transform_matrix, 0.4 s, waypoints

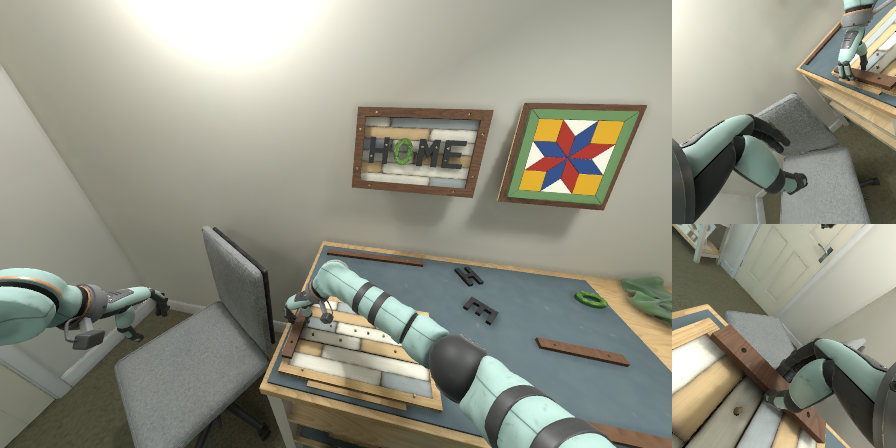R 527 103 47, -2 1 -100, 20 98 0, 21, tips 13 22 105, 18 55 105, 3 55 105. L 412 370 208, 0 0 -100, -98 18 0, 41, tips 13 -12 105, 18 -66 105, 3 -66 106. Base. Head 0 27. Camera 136 2 621, 84 0 -54, 0 -100 0
right matrix: -0.980 0.199 -0.015 0.527 0.199 0.980 0.007 0.103 0.016 0.004 -1.000 0.047; gripper: 0.021; thumb: 0.013 0.022 0.105; index: 0.018 0.055 0.105; middle: 0.003 0.055 0.105
left matrix: -0.175 -0.984 0.003 0.412 -0.984 0.175 0.005 0.370 -0.005 -0.002 -1.000 0.208; gripper: 0.041; thumb: 0.013 -0.012 0.105; index: 0.018 -0.066 0.105; middle: 0.003 -0.066 0.106
base: 0.000 0.000 0.000
head: -0.001 0.475

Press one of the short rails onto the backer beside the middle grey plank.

right matrix: -0.980 0.200 -0.015 0.526 0.200 0.980 0.007 0.104 0.016 0.003 -1.000 0.044; gripper: 0.007; thumb: 0.014 0.035 0.101; index: 0.017 0.048 0.104; middle: 0.003 0.050 0.103
left matrix: -0.175 -0.984 0.002 0.412 -0.984 0.175 0.007 0.370 -0.007 -0.001 -1.000 0.208; gripper: 0.042; index: 0.018 -0.067 0.105
head: -0.001 0.476
